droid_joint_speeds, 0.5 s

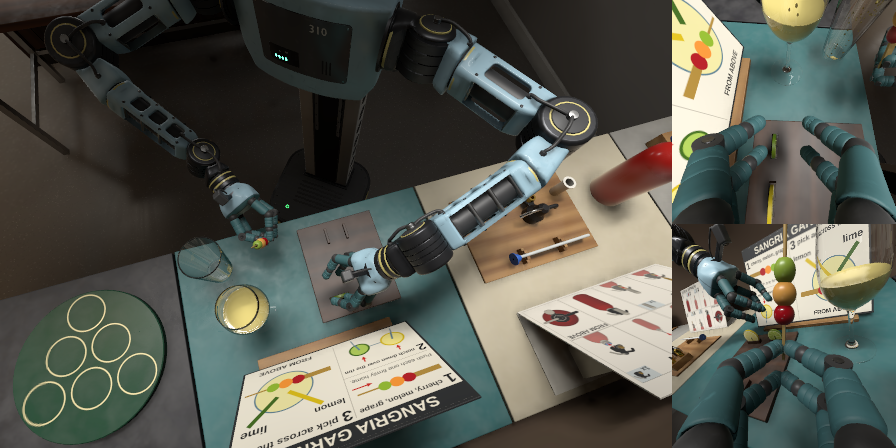R joints 77 44 -107 116 -33 -14 -143, 473 53 118, 45 86 -25, 79 -51 -33, 0, tips 19 -6 130, 19 6 130, -19 2 128, -19 -8 129. L joints 101 73 -107 108 -74 49 -111, 521 233 135, 35 -48 -80, -78 -63 3, 37, tips 19 27 131, 19 -27 131, -19 -26 131, -19 26 131. Torso joints 726. Camera 620 229 795, -32 -7 -95, -34 94 5

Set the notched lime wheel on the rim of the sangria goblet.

[-0.24, -0.05, 0.37, 0.10, 0.31, -0.04, 0.52, 1.00, 0.000, 0.000, 0.000, 0.000, 0.000, 0.000, 0.000, 0.000, 0.000, 0.000, 0.000, 0.000, 0.04, -0.04, -0.14, -0.04, 0.02, -0.09, -0.06, 0.67, 0.000, 0.000, 0.000, 0.000, 0.000, 0.000, 0.000, 0.000, 0.000, 0.000, 0.000, 0.000, -0.001]
